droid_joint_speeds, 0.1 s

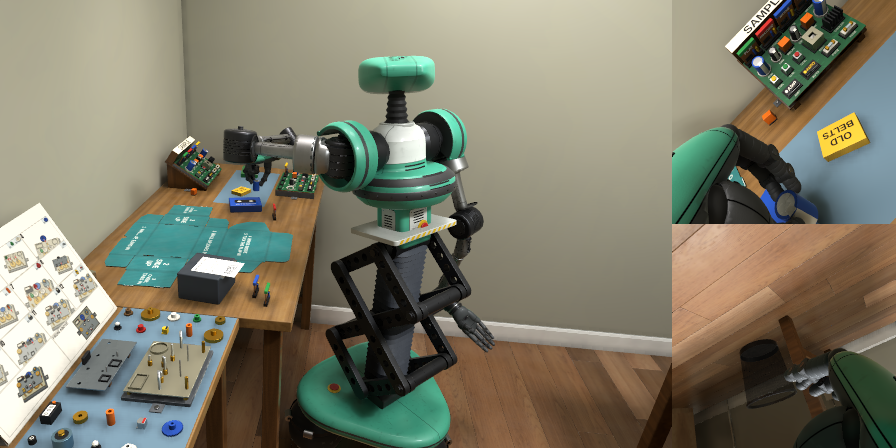R joints -21 8 0 48 0 -79 40, -200 -287 451, -95 32 -1, -20 -63 -75, 96, tips 15 -12 123, 21 106 124, 4 106 125, -13 107 122, -28 104 102. L joints 99 40 -99 108 43 -91 103, 564 152 887, 11 8 -99, -85 -52 -13, 18, tips 14 -28 124, 24 -61 125, 6 -63 125, -10 -43 56, -22 -42 50. Torso joints 211. Base. Camera -964 1167 1546, 67 -62 -41, -66 -75 7

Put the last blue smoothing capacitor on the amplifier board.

[0.02, 0.00, 0.00, -0.05, 0.00, 0.03, 0.00, 0.00, 0.000, 0.000, 0.000, 0.000, 0.000, 0.000, 0.000, 0.000, 0.000, 0.000, 0.000, 0.000, 0.000, 0.000, 0.000, -0.06, -0.76, 0.03, -0.42, 0.02, -0.01, -0.05, 0.97, 0.009, -0.016, 0.000, 0.000, 0.011, 0.006, 0.000, 0.000, 0.000, 0.000, 0.000, 0.000, 0.000, 0.000, 0.000, 0.004, 0.000, 0.000, 0.00]
